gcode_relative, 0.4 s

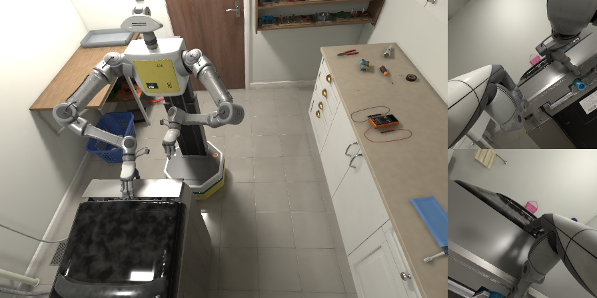R 688 -55 976, 34 3 -94, 94 5 34, 104, tips 7 -23 127, 25 115 132, 7 113 134, -11 115 131. L 517 100 1026, 50 -2 -86, -86 3 -50, 0, tips 22 -48 87, 19 -51 134, 7 -47 81, -11 -43 72. Base. Camera 1250 539 2017, -62 -12 -78, -8 99 -9

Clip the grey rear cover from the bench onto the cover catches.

T1 G91 G1 X1.0 Y0.8 Z-2.8 A0.2 B-0.1 C0.0 S103.7
T1 M100 (thumb) -0.1 -0.9 -0.4
